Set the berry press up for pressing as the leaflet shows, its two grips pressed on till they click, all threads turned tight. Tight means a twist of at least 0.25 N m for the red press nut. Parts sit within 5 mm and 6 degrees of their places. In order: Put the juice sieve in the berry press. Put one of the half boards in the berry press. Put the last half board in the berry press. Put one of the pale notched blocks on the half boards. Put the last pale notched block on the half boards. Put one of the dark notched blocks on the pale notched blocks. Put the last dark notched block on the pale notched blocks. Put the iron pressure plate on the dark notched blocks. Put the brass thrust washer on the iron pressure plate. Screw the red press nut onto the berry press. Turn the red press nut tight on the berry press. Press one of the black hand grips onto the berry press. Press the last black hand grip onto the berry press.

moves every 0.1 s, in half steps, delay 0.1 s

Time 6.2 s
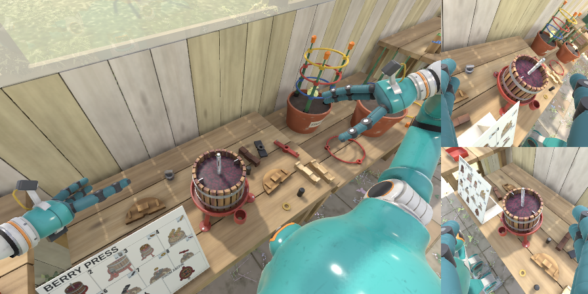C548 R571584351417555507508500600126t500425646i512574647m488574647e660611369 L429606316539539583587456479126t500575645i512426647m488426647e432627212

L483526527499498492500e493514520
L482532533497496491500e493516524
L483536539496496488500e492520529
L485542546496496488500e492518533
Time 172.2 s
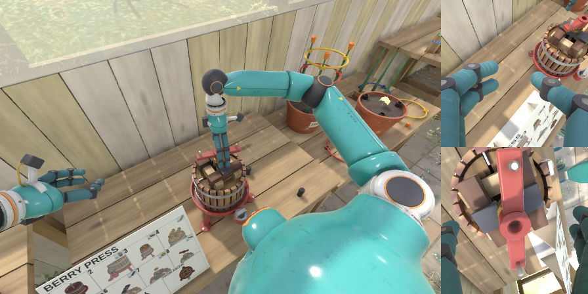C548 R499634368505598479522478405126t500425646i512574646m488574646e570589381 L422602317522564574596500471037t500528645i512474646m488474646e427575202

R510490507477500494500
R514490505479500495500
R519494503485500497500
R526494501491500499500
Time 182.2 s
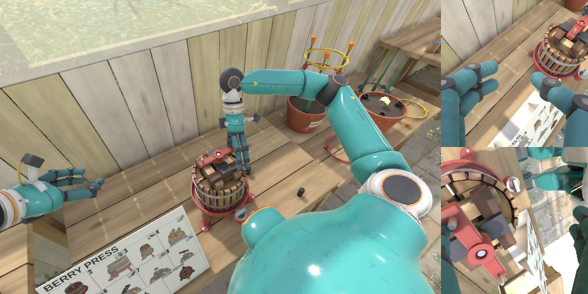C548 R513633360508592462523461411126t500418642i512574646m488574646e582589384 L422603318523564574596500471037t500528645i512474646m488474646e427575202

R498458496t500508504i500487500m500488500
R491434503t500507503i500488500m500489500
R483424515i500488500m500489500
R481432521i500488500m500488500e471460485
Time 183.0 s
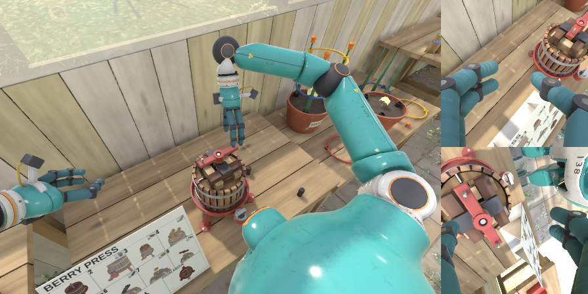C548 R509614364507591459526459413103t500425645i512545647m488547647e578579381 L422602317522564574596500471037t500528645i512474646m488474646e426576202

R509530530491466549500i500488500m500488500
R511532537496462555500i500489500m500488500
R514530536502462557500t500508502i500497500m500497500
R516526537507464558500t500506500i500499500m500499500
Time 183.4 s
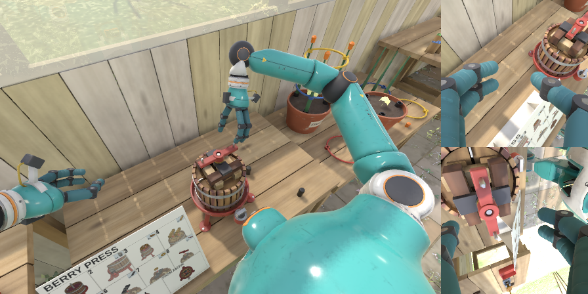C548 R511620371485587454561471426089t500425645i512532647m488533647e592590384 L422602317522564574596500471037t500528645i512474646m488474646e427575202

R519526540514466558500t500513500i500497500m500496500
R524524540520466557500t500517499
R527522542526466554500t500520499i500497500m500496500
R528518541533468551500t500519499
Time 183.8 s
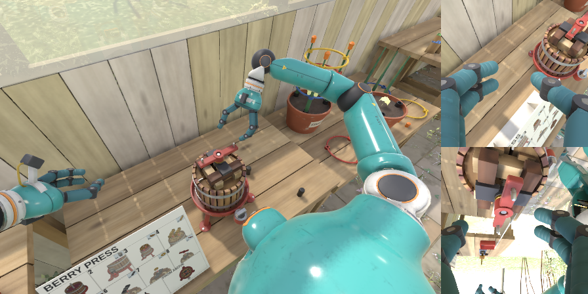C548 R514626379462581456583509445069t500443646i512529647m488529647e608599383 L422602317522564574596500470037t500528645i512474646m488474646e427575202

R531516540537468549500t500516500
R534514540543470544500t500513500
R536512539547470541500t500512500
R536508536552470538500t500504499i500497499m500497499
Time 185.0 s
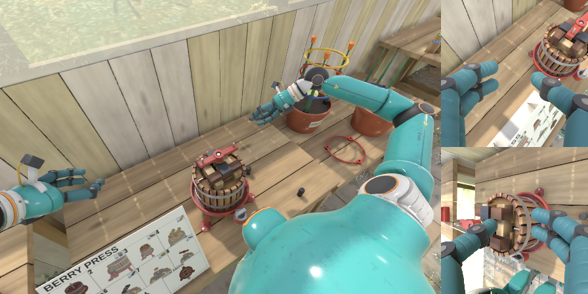C548 R536630400427568499554559560040t500471645i512528646m488528647e645602366 L422602317522564574596500470037t500528645i512474646m488474646e427575202

R524494507560468500500
R521494505560468497500
R516494501560468497500
R511496498551470496500
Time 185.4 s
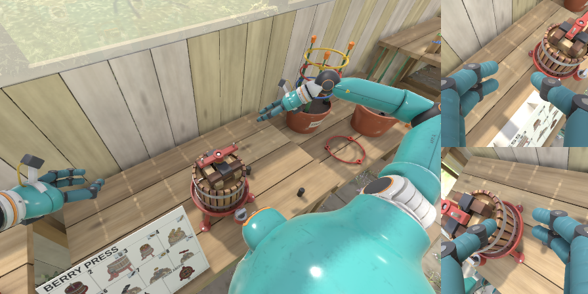C548 R540629401426566511535524591040t500471645i512528647m488528647e651597360 L422602317522564574596500470037t500528645i512474646m488474646e427575202

R509498497538478494500
R504522498522488496500
R501554498508494498500
R500580500502498501500
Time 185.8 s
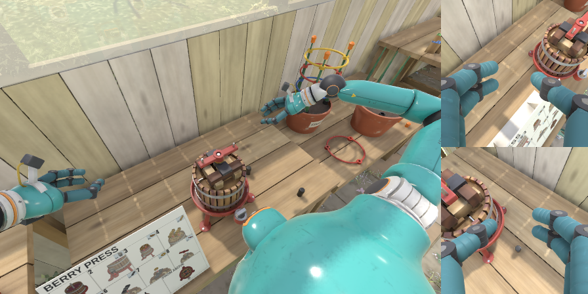C548 R542631401426565517522500598040t500471645i512528647m488528647e652597358 L422602317522564574596500471037t500528645i512474646m488474646e427575202

R501594503
R502596501
R500596500
R500598500
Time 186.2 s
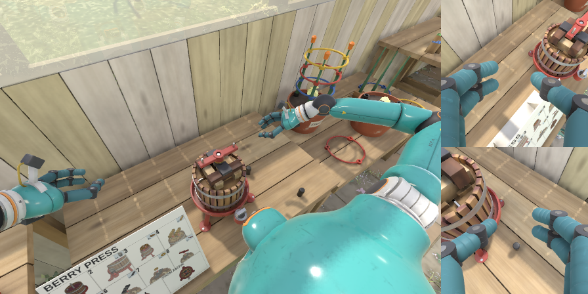C548 R542651401425564516521500598040t500471645i512528647m488528647e652608359 L422602317522564574596500471037t500528645i512474646m488474646e427575202

R502596501
R502596501
R502596501
R500596500
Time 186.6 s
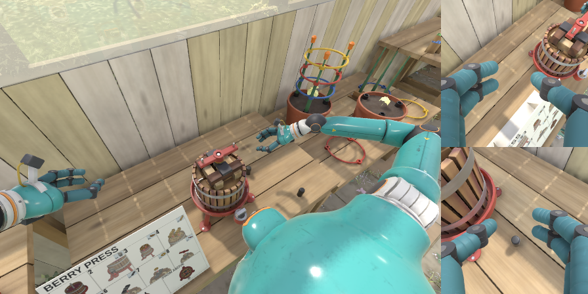C548 R542672401425564516521500598040t500471645i512528647m488528647e651622358 L422602317522564574596500471037t500528645i512474646m488474646e427575202

R500596500499502497500
R500594500
R500588500
R503576499
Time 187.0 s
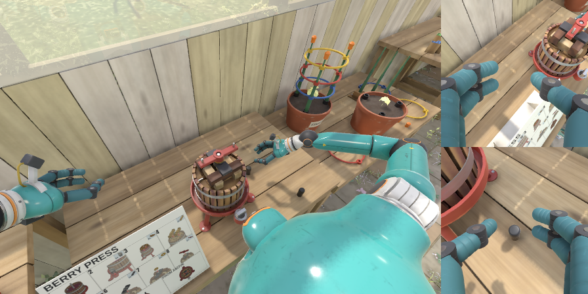C548 R542692401425565516521500598040t500471645i512528647m488528647e648635357 L422602317522564574596500471037t500528645i512474646m488474646e427575202

R503560499
R502538501
hold
R500502500
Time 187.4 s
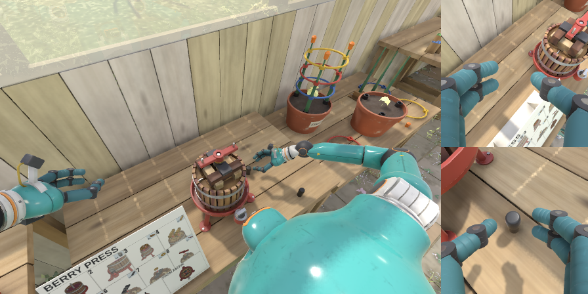C548 R542703401425564516521500598040t500471645i512528647m488528647e646640355 L422602317522564574596500471037t500528645i512474646m488474646e427575202

hold
hold
R493512500
R481532499
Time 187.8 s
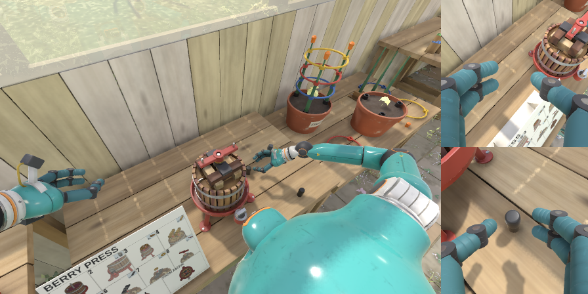C548 R542703401425565516521500598040t500471645i512528647m488528647e645641355 L422602317522564574596500471037t500528645i512474646m488474646e427575202

R477542499
R478542500t500502500i500498500m500498500
R482538502502500501500t500504499i500497499m500497499
R483536503t500501500i500499500m500499500
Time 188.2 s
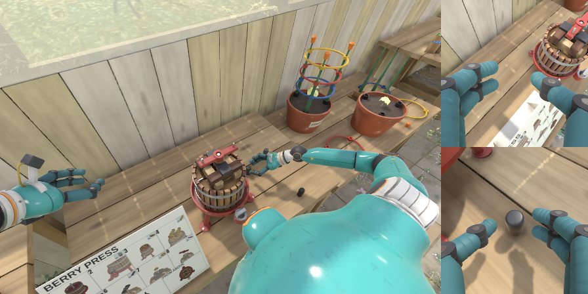C548 R537712401425564516521500598039t500472645i512528647m488528647e640648355 L422602317522564574596500471037t500528645i512474646m488474646e427575202

R489524502500500500500t500506499i500495499m500495499
R496510502t500500501i500500501m500500501
Rt500505499i500496499m500496499
Rt500500501i500500501m500499500
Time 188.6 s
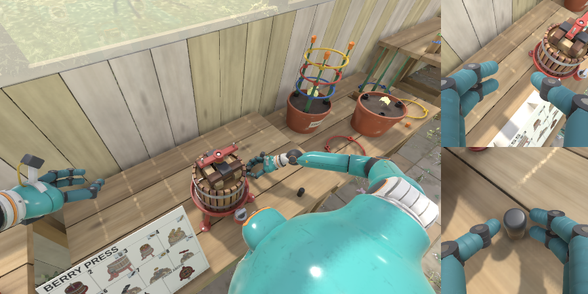C548 R535716401425564516521500598033t500475645i512525646m488525647e638650355 L422602317522564574596500471037t500528645i512474646m488474646e427575202

Rt500504500i500496500m500495500
Rt500504501i500496501
Rt500505500i500495500m500496500
Rt500505500i500495500m500495500
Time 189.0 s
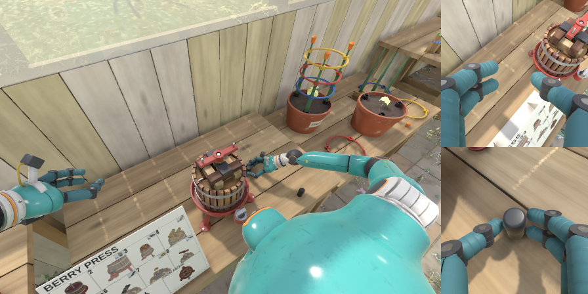C548 R535716401425564516521500598024t500480646i512521647m488520646e638650355 L422602317522564574596500471037t500528645i512474646m488474646e427575202

Rt500505500i500495500
Rt500500499i500499500m500496500
Rt500503499i500497499m500499500
Rt500513495i500489496m500492497
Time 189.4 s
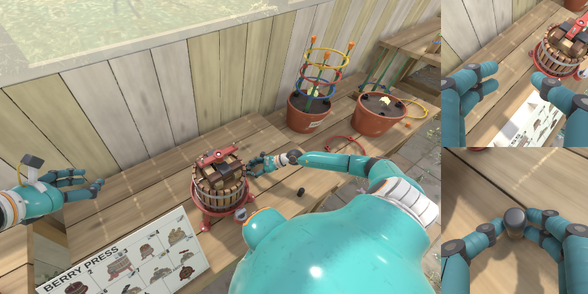C548 R535716401425564516521500598021t500480646i512520647m488518647e638650355 L422602317522564574596500471037t500528645i512474646m488474646e427575202

Rt500523490i500482493m500485494
Rt500527487i500478491m500481492
R500488500t500525487
R500472500m500481492
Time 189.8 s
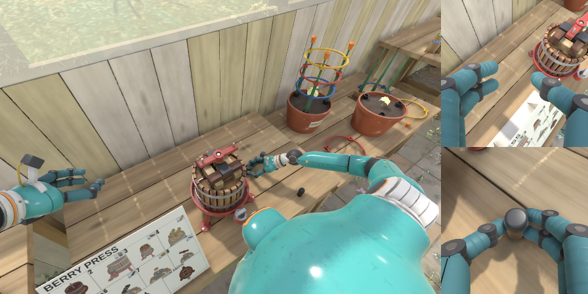C548 R535715401425564516521500598017t500484645i512519647m488517646e638650355 L422602317522564574596500471037t500528645i512474646m488474646e427575202

R500462500
R498458499t500524488i500477491
R498470499
R500486500
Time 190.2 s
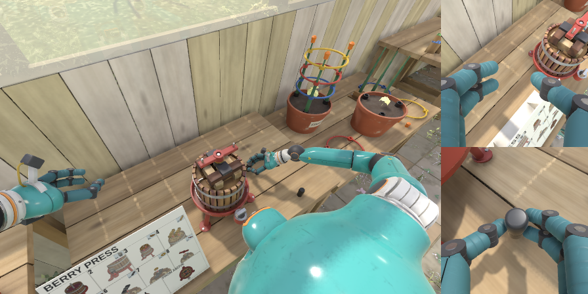C548 R535708401425564516521500598017t500484645i512519647m488517646e640645357 L422602317522564574596500471037t500528645i512474646m488474646e427575202

R500498500
hold
hold
R497484498500498500500
R495460494500496500500
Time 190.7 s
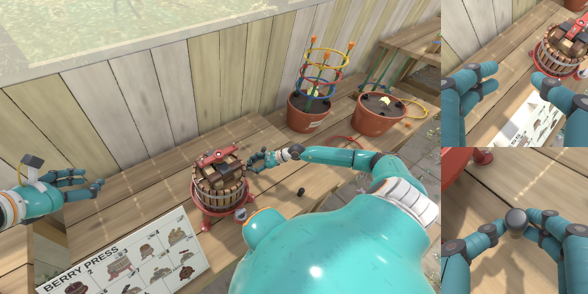C548 R535707401425564516521500598017t500484645i512519647m488517646e641645357 L422602317522564574596500471037t500528645i512474646m488474646e427575202

R491432492500492500500
R489414488500490500500
R486402485500488500500
R487400484501488498500
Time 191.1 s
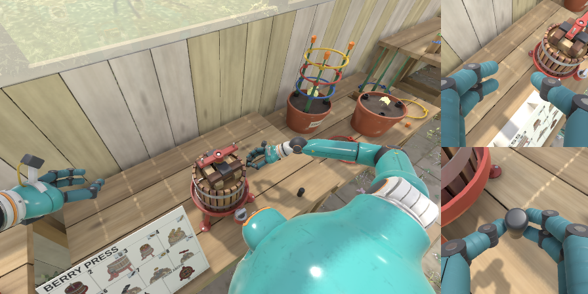C548 R533692399424564512515500599017t500484645i512519647m488517646e643635360 L422602317522564574596500471037t500528645i512474646m488474646e427575202

R487400484501488498500
R487400484500488500500
R486400485500486500500
R486398485500486500500
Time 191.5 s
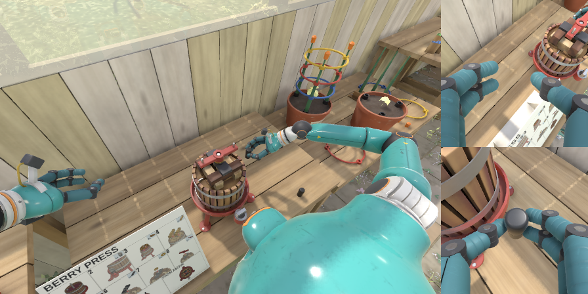C548 R531670395424565506507499600017t500484645i512519647m488517646e644624364 L422602317522564574596500471037t500528645i512474646m488474646e427575202

R485398483502488501500
R484400482502488501500
R482402480500488500500e485458519
R480402477500488500500
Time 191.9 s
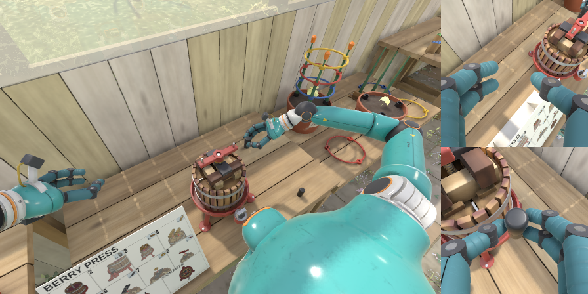C548 R527649391424565499497498600017t500484645i512519647m488517646e642615368 L422602317522564574596500471037t500528645i512474646m488474646e427575202

R476404472500486500500
R470408465500486500500
R464420456500488500500
R457436449501488498500
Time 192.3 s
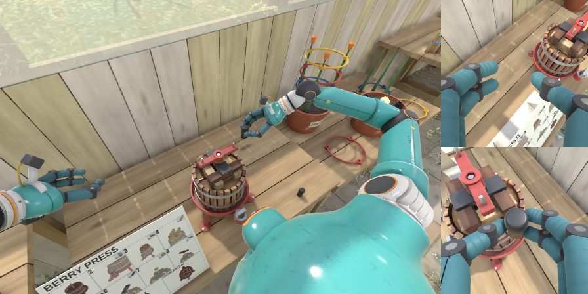C548 R522628385425566493488498599017t500484645i512519647m488517646e635610373 L422602317522564574596500471037t500528645i512474646m488474646e427575202

R463468455500490500500
R474502470500494500500
R488516485
hold
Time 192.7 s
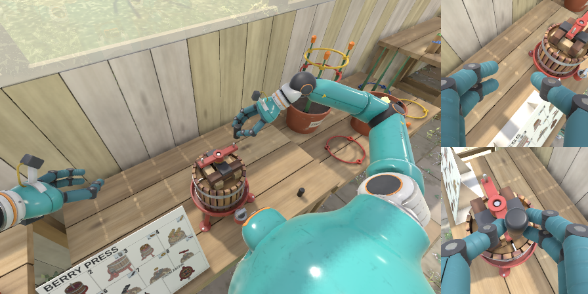C548 R515624377426566489482497598017t500484645i512519647m488517646e628610376 L422602317522564574596500471037t500528645i512474646m488474646e427575202

hold
hold
R493506493504500501500t500528485i500473488m500476489
R486512485508500498500t500539473i500463479m500466481
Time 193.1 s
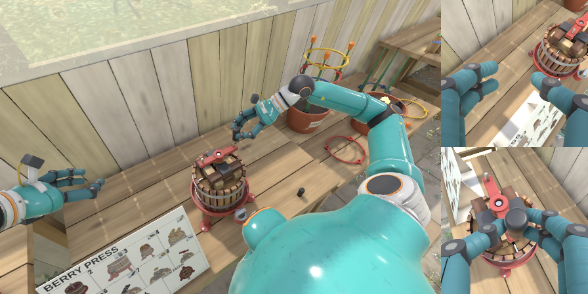C548 R515624376426566489483497598017t500484645i512519647m488517646e628610376 L422602317522564574596500471037t500528645i512474646m488474646e427575202

R489512488t500541471i500462478m500465480
R496508495i500462478
R502508501
R502510501
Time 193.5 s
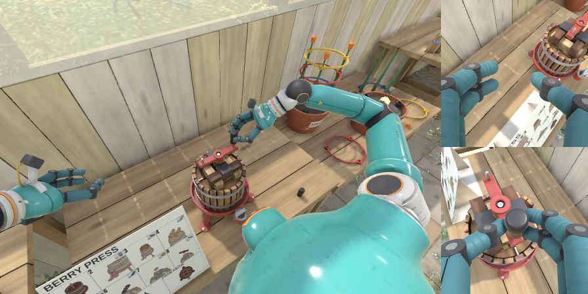C548 R513627374426567491482494598016t500484644i512519646m488516646e627611377 L422602317522564574596500471037t500528645i512474646m488474646e427575202

R502510501
R500508500
R499508502
R499510502
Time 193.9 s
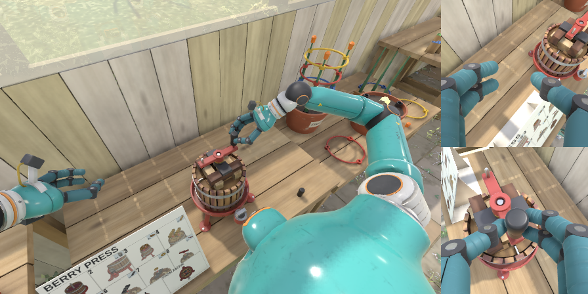C548 R513628374426567491482494598016t500485644i512519646m488516646e627612377 L422602317522564574596500471037t500528645i512474646m488474646e427575202

R499506502
hold
hold
R500512500
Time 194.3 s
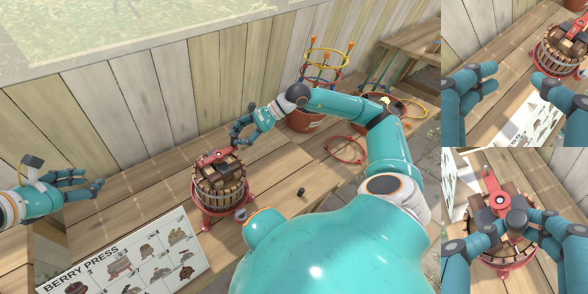C548 R513629374426567491482494598016t500485644i512519646m488516646e628612377 L422602317522564574596500471037t500528645i512474646m488474646e427575202

R502524497
R502526497
R501522498
R502530501
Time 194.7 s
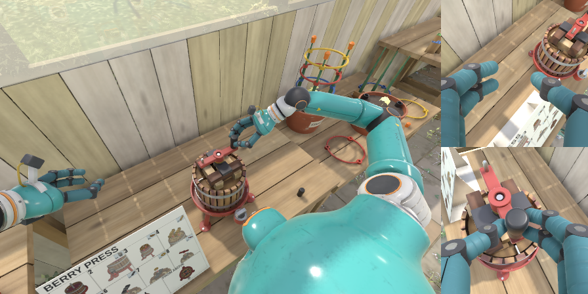C548 R513632374426566491482493598016t500485644i512519646m488516646e629613376 L422602317522564574596501471037t500528645i512474646m488474646e427575202

R502536501t500541470i500462480m500466481
R502538501
R501534498
R503524499
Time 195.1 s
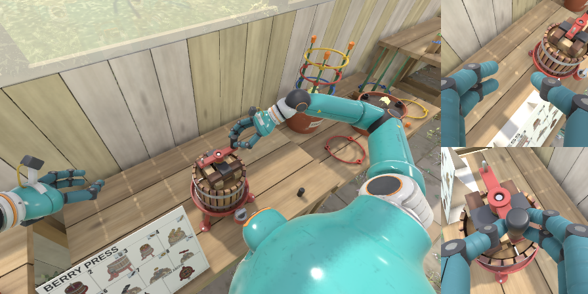C548 R513633374424565492483492598015t500486643i512520647m488517645e629614375 L422603317522564574596500471037t500528645i512474646m488474646e426576202

R503512499
R503504499
R503496499
R503494499
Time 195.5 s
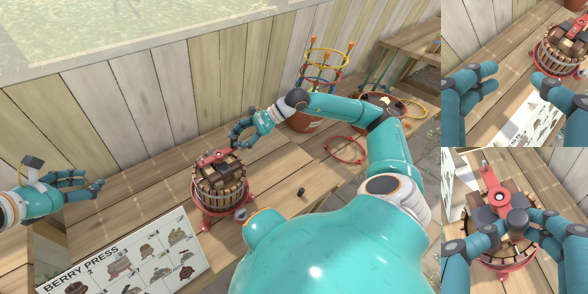C548 R513632374426567491482493598015t500486643i512520647m488517646e628613376 L422603317523564574596500471037t500528645i512474646m488474646e427576202

hold
hold
hold
hold
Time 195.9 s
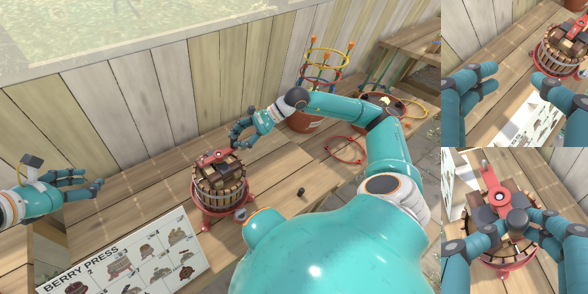C548 R513632374426567491482493598016t500485643i512520647m488517646e628613376 L422602317522564574596501471037t500528645i512474646m488474646e427575202

hold
R503498499
R503500499t500532480i500470486m500473487
Rt500512495i500489497m500490497
Rt500499500i500501500m500501500
Rt500498500i500502500m500502500
Rt500497500i500503500m500503500
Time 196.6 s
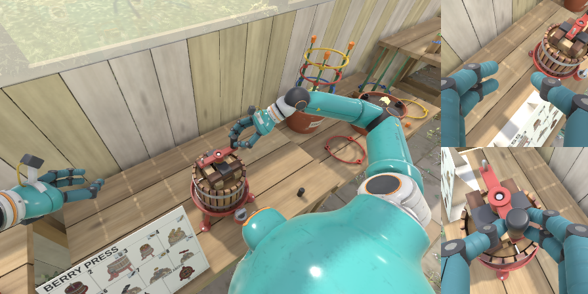C548 R513632374426567491482493598020t500483644i512522648m488519646e628613376 L422602317522564574596500471037t500528645i512474646m488474646e427575202

Rt500497500i500503500m500503500
Rt500494501i500503499m500504500
Rt500494501i500501499
hold
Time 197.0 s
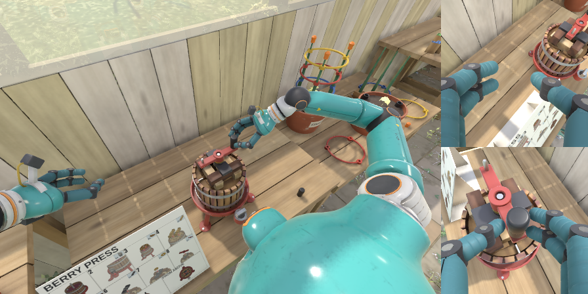C548 R514632374426567491482494598028t500479644i512525647m488522646e628613376 L422602317522564574596500471037t500528645i512474646m488474646e427575202

Rt500497501i500499500
Rm500501500
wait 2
R509480501
R521458502
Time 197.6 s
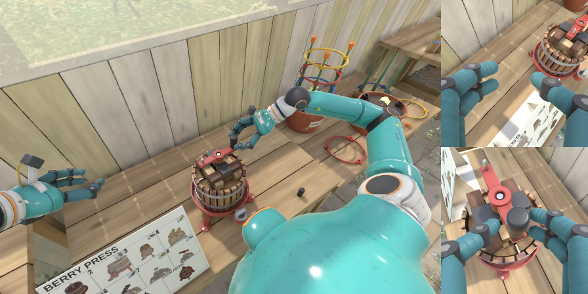C548 R514632374426567491482494598032t500475646i512525647m488524646e629612376 L422602317522564574596500471037t500528645i512474646m488474646e427575202

R533448505500502500500
R539454507
R525472505500502500500e518494491
R508492503e494528501
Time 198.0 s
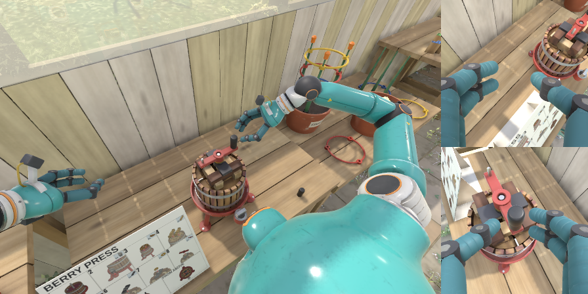C548 R521622375426567492484493598032t500475646i512525647m488524646e634607373 L422602317522564574596500470037t500528645i512474646m488474646e427575202

R500502500e481550507
Re476554508
R515512506498504499500t500496500i500504500m500504500e498546496
R544528518498510499500e544526472
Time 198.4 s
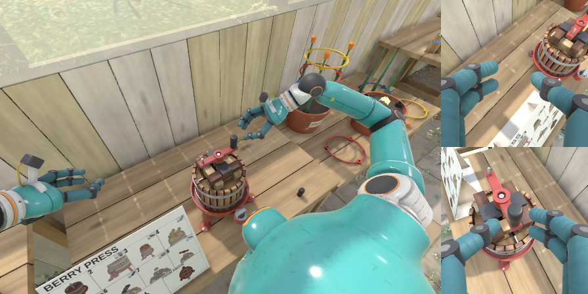C548 R521622375426567492484494599033t500475646i512525647m488524646e631618374 L422603317522564574596500471037t500528645i512474646m488474646e427576202

R567546526499516502500e579514447
R575564529499520502500e584516436
R570574528500520500500
R570574528498520499500
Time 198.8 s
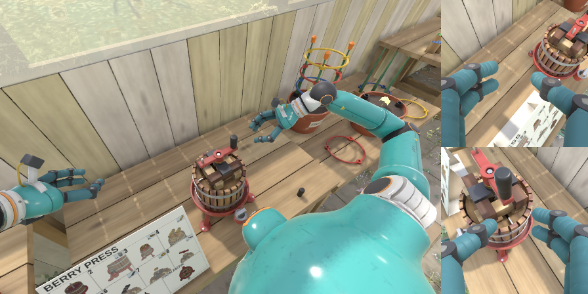C548 R535633381425566501496495600040t500471646i512528647m488528646e648622361 L422602317523564574596500470037t500528645i512474646m488474646e427575202

R570576526497520501500
R572578522497522501500
R572580515500522500500
R572580508500520500500
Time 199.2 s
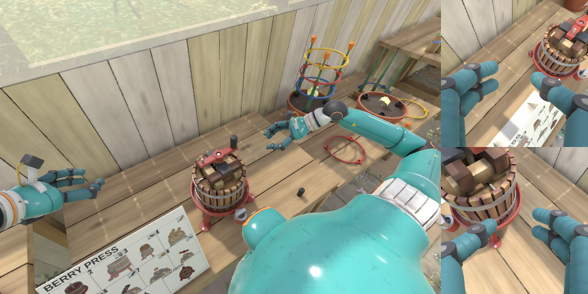C548 R550649386425566511511496599040t500471646i512528647m488528646e660630345 L422602317523564574596500470037t500528645i512474646m488474646e427575202

R572580501498520499500
R572580493498522499500
R571578485497522501500
R571578478499520502500
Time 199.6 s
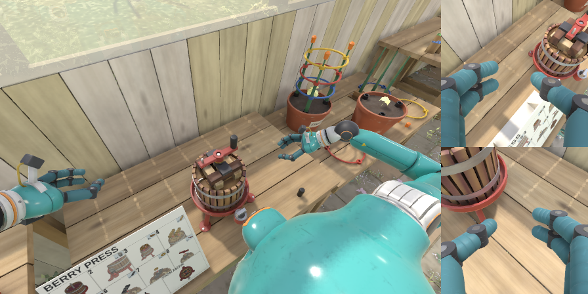C548 R565666386428565522526497596040t500471646i512528647m488528646e667638325 L422602317523564574596500470037t500528645i512474646m488474646e427575202

R570578472500520500500
R567578466498520499500
R565576462497520501500
R566576460499520502500
